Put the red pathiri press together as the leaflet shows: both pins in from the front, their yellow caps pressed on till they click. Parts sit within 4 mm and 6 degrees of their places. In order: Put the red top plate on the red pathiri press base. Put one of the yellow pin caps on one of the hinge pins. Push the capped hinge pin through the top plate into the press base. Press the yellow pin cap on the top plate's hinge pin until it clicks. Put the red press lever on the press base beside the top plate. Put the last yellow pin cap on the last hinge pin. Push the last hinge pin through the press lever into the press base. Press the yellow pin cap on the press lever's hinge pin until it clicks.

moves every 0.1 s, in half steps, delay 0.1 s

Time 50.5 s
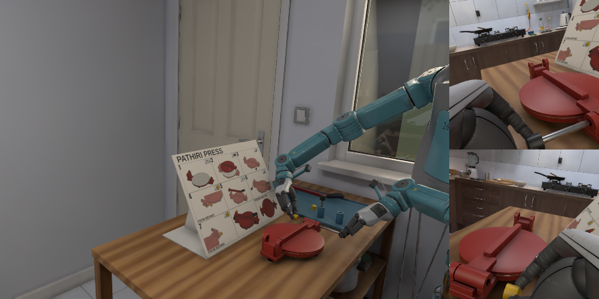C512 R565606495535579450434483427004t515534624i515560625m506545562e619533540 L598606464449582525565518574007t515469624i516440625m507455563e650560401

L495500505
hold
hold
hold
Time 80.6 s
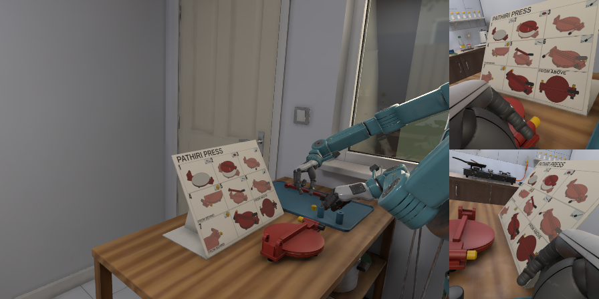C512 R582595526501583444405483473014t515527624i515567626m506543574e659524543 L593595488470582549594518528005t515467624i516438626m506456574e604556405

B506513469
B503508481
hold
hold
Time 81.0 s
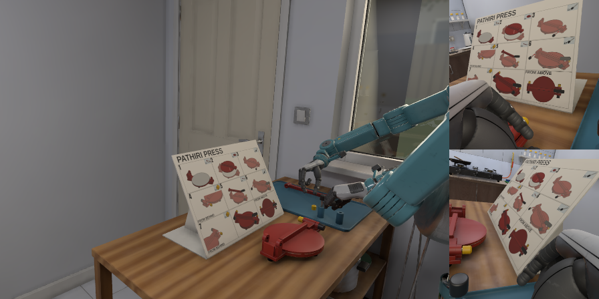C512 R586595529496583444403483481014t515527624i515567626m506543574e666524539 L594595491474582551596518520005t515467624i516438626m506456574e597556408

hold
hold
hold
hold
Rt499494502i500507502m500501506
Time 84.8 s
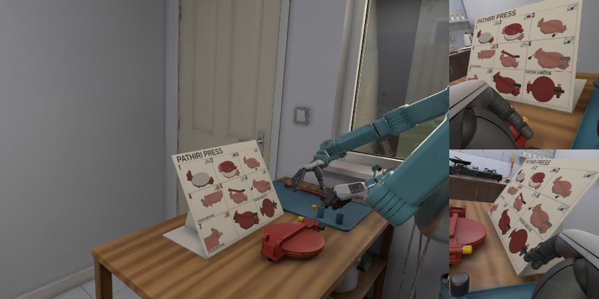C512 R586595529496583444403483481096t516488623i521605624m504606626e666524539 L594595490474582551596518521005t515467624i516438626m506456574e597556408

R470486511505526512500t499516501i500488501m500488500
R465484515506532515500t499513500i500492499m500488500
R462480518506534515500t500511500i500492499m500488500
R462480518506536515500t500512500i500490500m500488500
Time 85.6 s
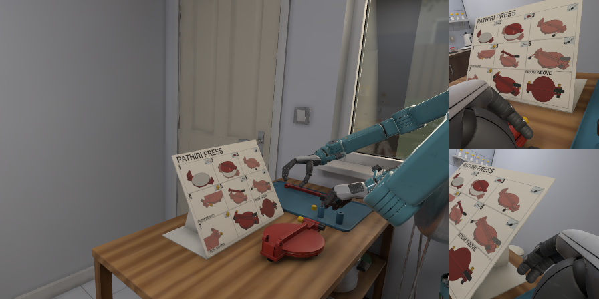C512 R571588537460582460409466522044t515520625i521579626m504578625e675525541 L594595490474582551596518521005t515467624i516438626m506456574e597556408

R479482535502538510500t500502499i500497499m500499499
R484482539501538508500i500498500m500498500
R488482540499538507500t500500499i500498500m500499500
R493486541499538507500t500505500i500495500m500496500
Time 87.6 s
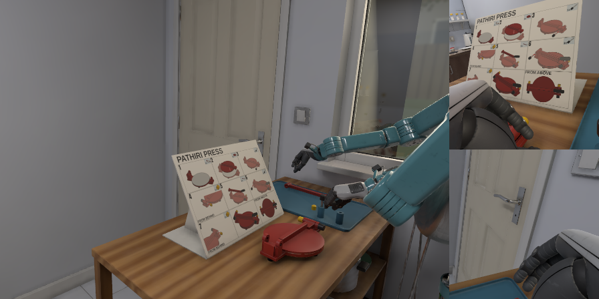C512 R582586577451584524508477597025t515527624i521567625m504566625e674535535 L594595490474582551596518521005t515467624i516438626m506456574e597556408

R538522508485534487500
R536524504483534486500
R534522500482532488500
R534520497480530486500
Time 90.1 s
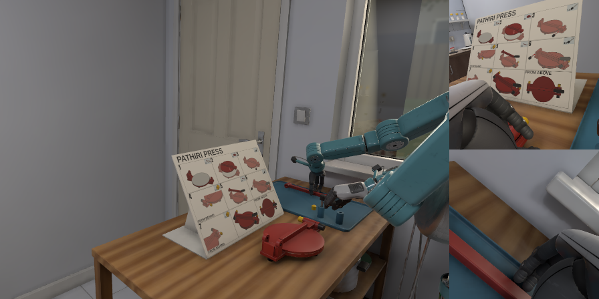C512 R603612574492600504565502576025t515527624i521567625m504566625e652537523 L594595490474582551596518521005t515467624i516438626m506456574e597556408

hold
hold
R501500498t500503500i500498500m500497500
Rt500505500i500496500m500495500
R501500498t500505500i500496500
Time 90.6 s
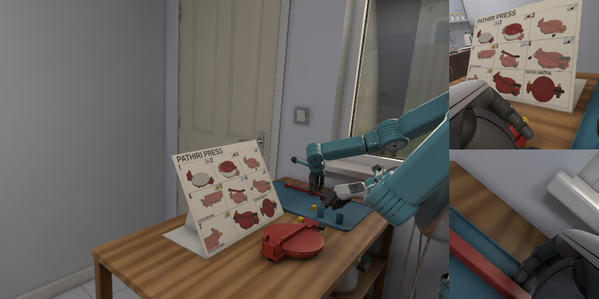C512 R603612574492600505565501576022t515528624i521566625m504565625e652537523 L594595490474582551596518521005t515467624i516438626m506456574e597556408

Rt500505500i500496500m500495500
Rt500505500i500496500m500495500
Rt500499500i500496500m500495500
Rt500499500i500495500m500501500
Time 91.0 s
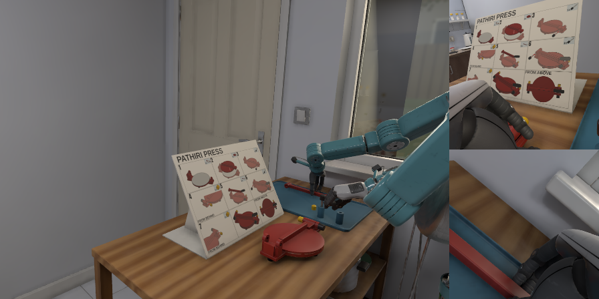C512 R603612574492600505565501576014t515532625i521561625m504560626e652537523 L594595490474582551596518521005t515467624i516438626m506456574e597556408

R500502500t500507498i500498499m500498499
Rt501518495i499494498m500496498
Rt502526491i499489495m500492497
Rt503526490i499485494m500491496
R500500500m500490496
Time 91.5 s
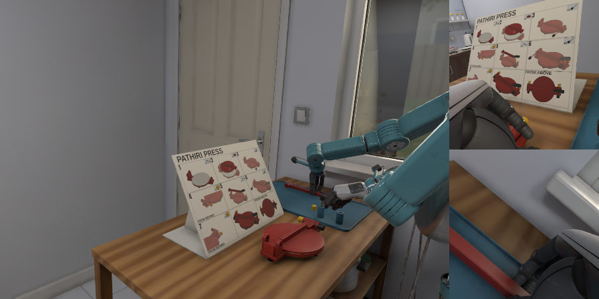C512 R603612574492600505565501576011t515534624i521560625m504560625e652537523 L594595490474582551596518521005t515467624i516438626m506456574e597556408

R500490500
R500478500
R500466500e519490521
R500456500
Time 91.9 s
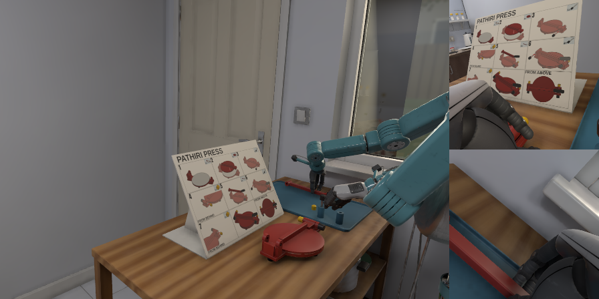C512 R603609574492600505565501576010t515534624i521560625m504559626e654537524 L594595490474582551596518521005t515467624i516438626m506456574e597556408

R500448500
R500446500
R500464500
hold
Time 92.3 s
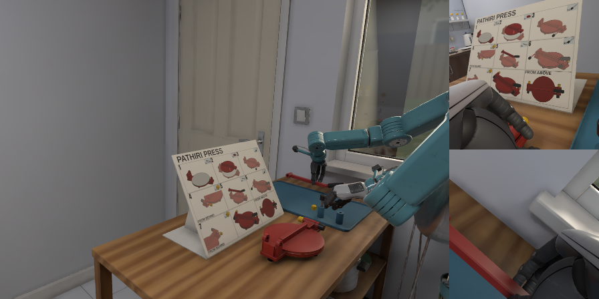C512 R603599574492600505565501576010t515534624i521560625m504559626e658535529 L594595490474582551596518521005t515467624i516438626m506456574e597556408

hold
hold
R500498500
R498496499 L498498499
R498484490503492500500 L487486494494504498500
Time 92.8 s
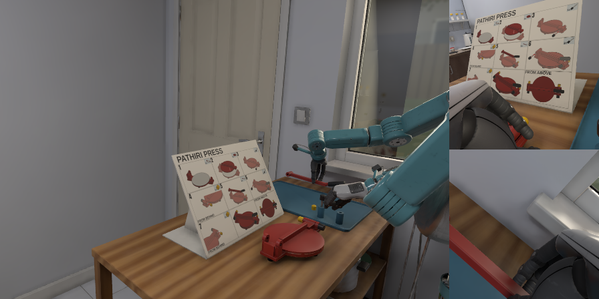C512 R603598574492600505565501576010t515534624i521560625m504559626e658534529 L594595490474582551596518521005t515467624i516438626m506456574e597556408

R494468479504482498500 L472470487488510493500
R491454470504472495500 L458458481484514492500
R488446461504468495500 L450450479480516489500
R484448453507466495500 L441440475479518488500e427470476
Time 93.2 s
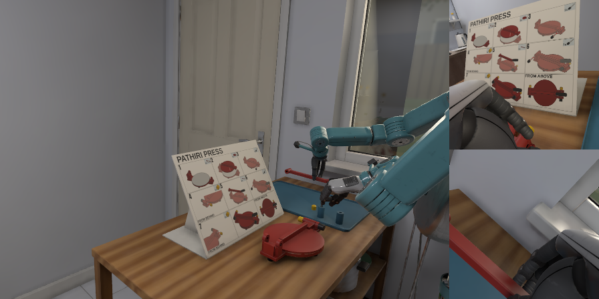C512 R602592570493600506555499583010t515534624i521560625m504559626e662534531 L589590488480586546598515513005t515467624i516438626m506456574e590554405

R481452448507464495500 L433432471480522489500
R477458443507462495500 L427428469484526492500
R477464437505464497500t501524490e504492508 L427426466485530493500
R475472430505464497500e497494503 L427424466490530497500
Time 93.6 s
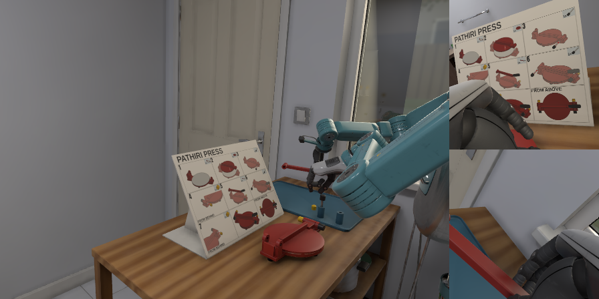C512 R598582559494599510531493595010t515534624i521560625m504559626e666533534 L576576482494593536600508496005t515467624i516438626m506456574e574547398

R471476425507464498500e491498498 L427424466494530501500
R469482421507464498500e485502493 L425424465498532506500
R468486416507464498500e480504489 L427426463501534511500
R466492412507464498500e477508484 L431428464504532514500
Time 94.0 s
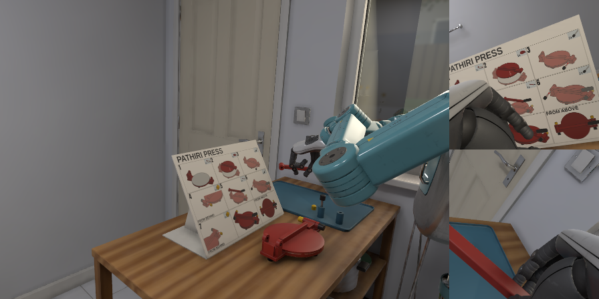C512 R592577544493599513505487599010t515534624i521559625m504560626e664533533 L561560474501595531596508473005t515467624i516438626m506456574e560537386

R465496407507464501500e472510480 L434430464506530518500
R465502404507464501500e468512476 L437432466506530521500
R463506400507464501500e464512471 L442438470507528524500
R462512399507464501500e461514465 L446442471507526526500
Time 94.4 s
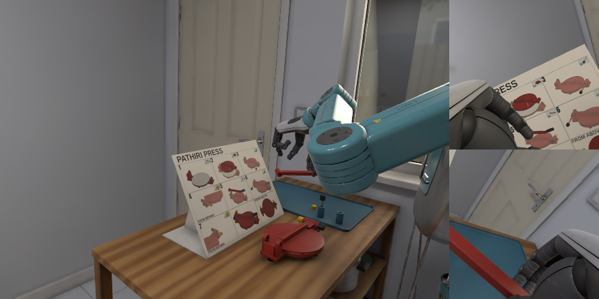C512 R585576524489598517478481596010t515534624i521560625m504560626e659535529 L546545467497594535585521452005t515467624i516438626m506456574e552525369

R463516400506466502500e461514463 L449444471507524529500
R462520401506468502500e462514458 L452448473506522531500
R462522401506470502500e461514453 L453450475506522531500
R463526403506470502500e463514451 L456454474504520529500
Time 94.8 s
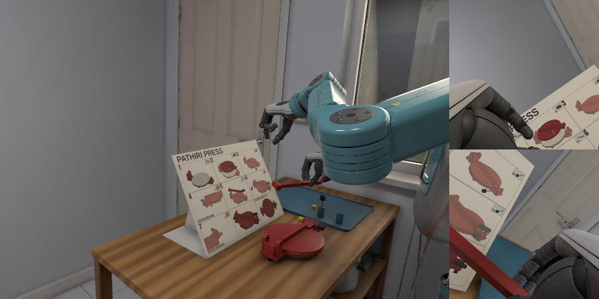C512 R578579506485597518458477588010t515534624i521559625m504560626e650538521 L536534462486591540571537440005t515467624i516438626m506456574e551517355

R463530403503472503500e465514448 L459458477504518529500
R462532404503474503500e465512445 L464464481504516527500
R464532408505474504500e469510443 L471470484503512521500
R469528418505478504500e473510447 L485482490504506511500
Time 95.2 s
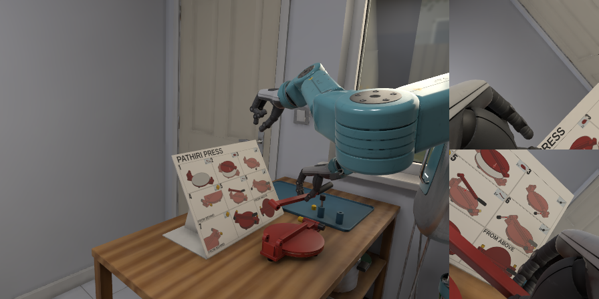C512 R568586482479596518439472574010t515534624i521559625m504560626e642541510 L526524456471584546550554432005t515467624i516438626m506456574e553511346

R475524430503482503500e478508454 L495494496502502504500
R480520445502486501500
R485514459500488503500
R491508477e502508481
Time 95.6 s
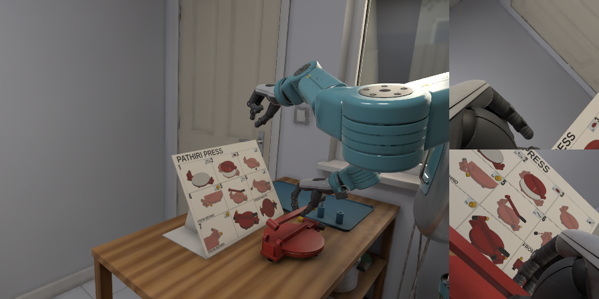C512 R562591467475595518430469564010t515534624i521559625m504560626e637543499 L524521455468582548545557431005t515467624i516438626m506456574e553510343

R498502493500498500500
hold
hold
R500504503497500500500
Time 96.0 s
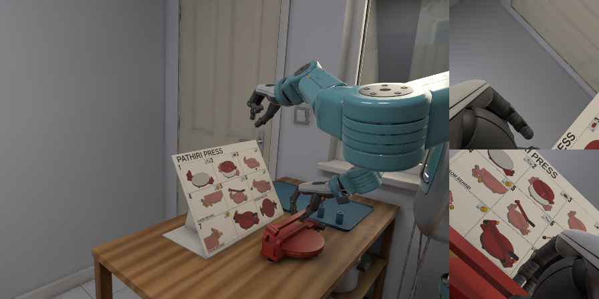C512 R561592464473595517428468562010t515534624i521559625m504560626e637543497 L524521455468582548545557431005t515467624i516438626m506456574e554510343

R500510503
R502516501499500502500
R500518500499498502500
R500512500500494500500
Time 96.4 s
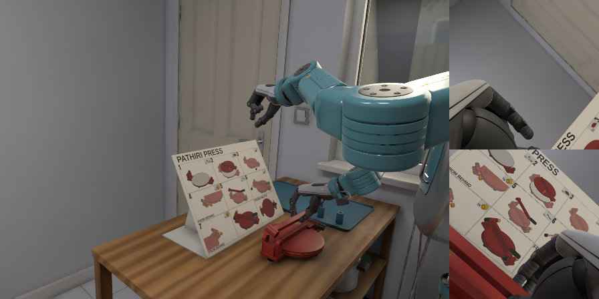C512 R561594464473595516429469563010t515534624i521559625m504560626e638544497 L524521455468582548545557431005t515467624i516438626m506456574e554510344

R502504501500492500500
R502500501500490500500
R500500503498490499500
R497500500494494492500
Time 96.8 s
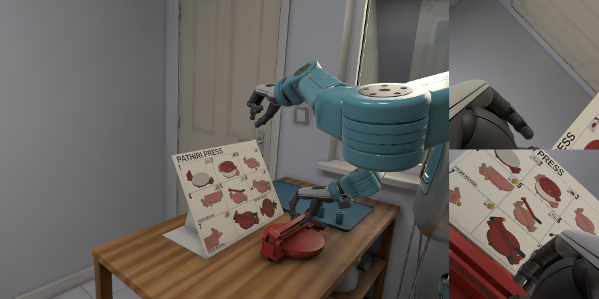C512 R561596464472595515425469559010t515534624i521560625m504559626e639545499 L524521455468582548545557431005t515467624i516438626m506456574e554510344

R496502502489500485500
R496504502487500481500
R497504503485500480500
R497506503482502478500
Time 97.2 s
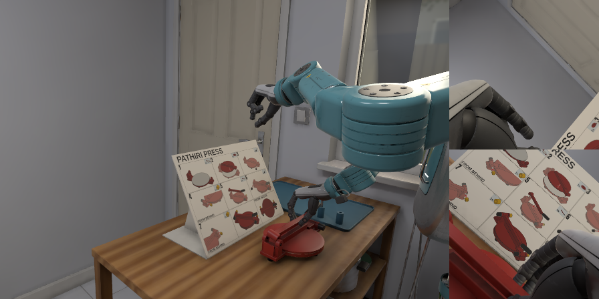C512 R561597464480598507422480559010t515534624i521560625m504559626e639543500 L524521455468582548545557431005t515467624i516438626m506456574e554510344

R497510503482504478500e489490501
R497512503489506485500e491492498
R499508502494506495500
R501506498498504499500t501524491m501490495
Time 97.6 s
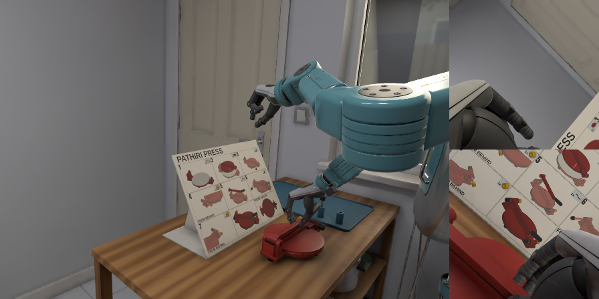C512 R561599465495600497422498562010t515534624i521560625m504559626e637542500 L524521455468582548545557431005t515467624i516438626m506456574e554510344

R501506498
hold
R500502500
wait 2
R500504500t500512496i500492497m500495498 Lt500506500i499494500
Rt500499500i500499500m500499500 Lt500509500i499490500
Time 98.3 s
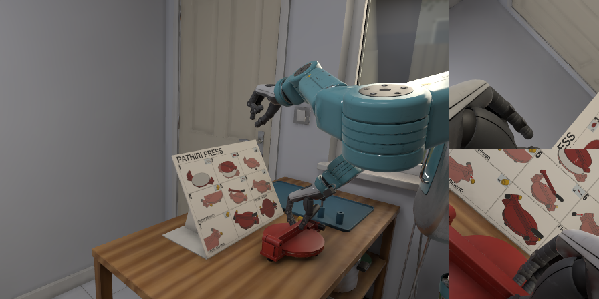C512 R561600465495600496423499564010t515534624i521559625m504559625e637542499 L524521455468582548545557431005t515467624i516438626m506456574e554510344

Ri500501500m500501500
Rt500499500i500502500m500502500
Rt500499500i500502500m500503500 Li500499500
R500500500t500498500i500503500m500503500
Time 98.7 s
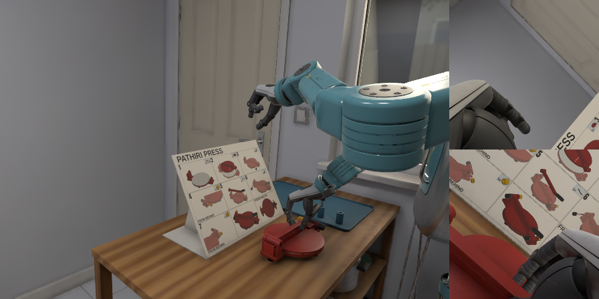C512 R561601465495600496423499564014t515532625i521561625m504561626e637542499 L524521455468582548545557431018t515475624i515428626m506456574e554510344

Rt500495500i500505500m500504500
Rt500496500i500504500
Ri500502500
Rt501500500
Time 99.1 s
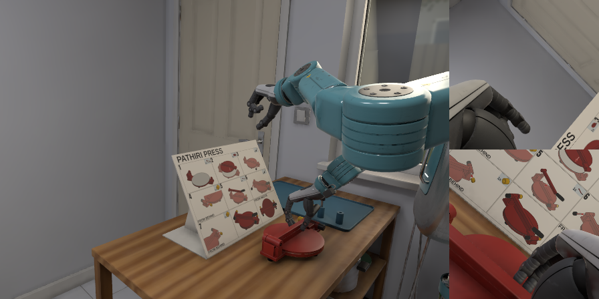C512 R561601465495600496423499564023t514528625i521566625m504565626e637542499 L524521455468582548545557431018t515476624i515428626m506456574e554510344

R500494500
R500482500
R500468500
R500460500
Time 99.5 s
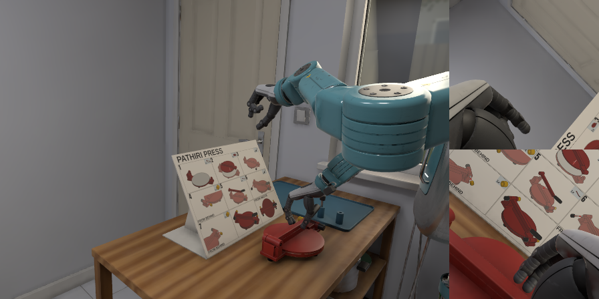C512 R561598465495600496423499564023t515528625i521566625m504566626e637542500 L524521455468582548545557431018t515476624i515428626m506456574e554510344

R500456500
R500458500
R500468500
R499484502500502500500
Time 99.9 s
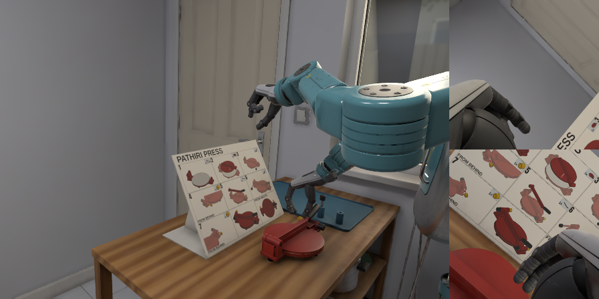C512 R561589465495600496423499564023t515528625i521566625m504566626e636540502 L524521455468582548545557431018t515476624i515428626m506456574e554510344

hold
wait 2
Rt500499500i500502501m500500499
Rt499491501i499511502m500493494
Rt499477502i497525502m501481477
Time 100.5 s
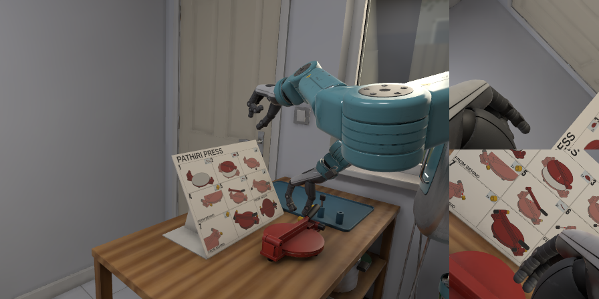C512 R561588465495600496423499564024t515527625i521568626m504565625e636539502 L524521455468582548545557431018t515476624i515428626m506456574e554510344

Rt500466499i495530499m502480462
Rt501469497i496527496m501487462
hold
Ri499507498m501500488
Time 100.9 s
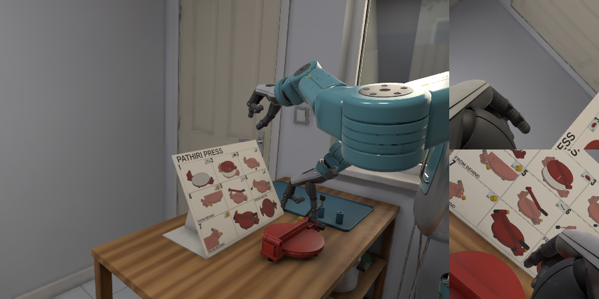C512 R561588465495600496423499564065t515492624i516602625m506543583e636539502 L524521455468582548545557431018t515476624i515428626m506456574e554510344

Rm500500494
hold
R499492507496498499500t500505501i500490501m500500498 L507506501496504502500
R495478519488496495500t500511501i500489501e501484530 L519518502491510505500
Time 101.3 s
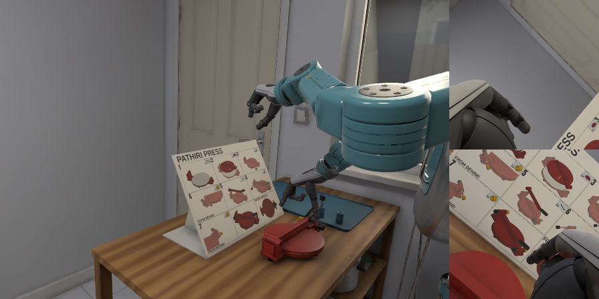C512 R561588465495600496423499564071t515488623i516605624m506543575e636539502 L524521455468582548544557431018t515476624i515428626m506456574e554510344

R491462536479492491500t500514501i500489501 L532530505484516507500
R488448547473490488500t499513500i499489500 L542540506480520509500
R488444552469490487500t499512500i499487500 L549546509477524512500
R490444554468490489500t500513500i500488500 L553550515476526514500
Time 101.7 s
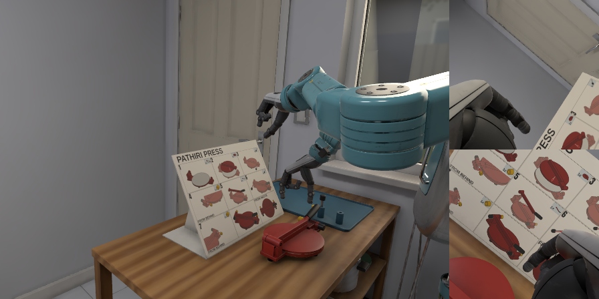C512 R559579472502598480420514559047t515504624i515588625m506544574e637535510 L531528456469585541532550420018t515476624i515428626m506456574e553510344

R491448555465490492500t500513500i500488500 L553552520477528512500
R494454557463490495500t500511500i500488500 L555554524479528513500
R499460558463492498500t500509500i500489500 L557556529481530513500
R503466559465494502500t500508500i500495500 L557556531481530513500
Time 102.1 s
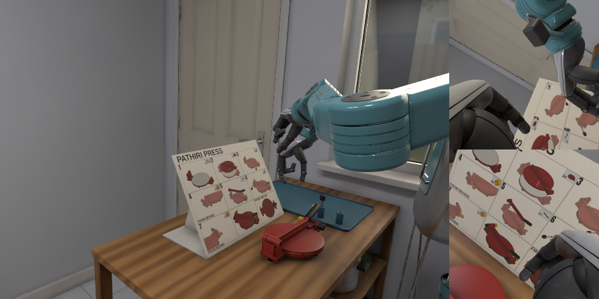C512 R558569483509589456417532547025t515518624i515573625m506543574e641530519 L543540460467588534509538408018t515476624i515428626m506456574e552512349

R509474559464496506500t501500500i500497500 L556554536481532513500e489510548
R513482560464498509500t501508498i501489497m500500498 L559554538484532513500e490510554
R519490562464500512500t500503500i500499500m500500501 L561554542487532513500
R523496560467504515500t500506499i500495499m500500499 L563554544487532513500
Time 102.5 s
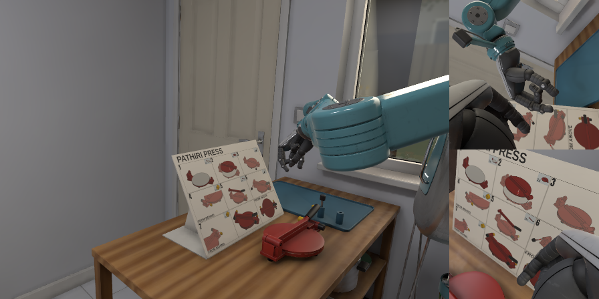C512 R560563495506575434414538535014t516525624i516564624m506543573e648530526 L555552468466589530484527405018t515476624i515428626m506456574e550515359

R527504558470508517500t499498501i499505501m500500501 L562552548489534514500
R531514559472512521500t500499501 L563552549491534514500
R537522559477518522500e579532511 L563550552491534514500
R542530556481522523500e586532506 L565548553493536512500
